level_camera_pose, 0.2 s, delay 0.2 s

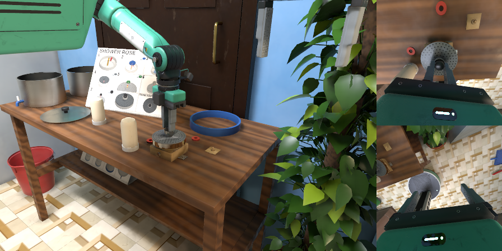R 167 49 395, 1 100 0, 70 -1 -71, 110. L -57 319 741, -1 100 0, 64 1 -77, 23. Camera 1167, 1 39 92, 100 -1 0
R542512349501600500570499429110 L486580435499600500564501423023

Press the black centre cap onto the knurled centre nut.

R541512349501600500570499429110 L485579435499600500564501423039
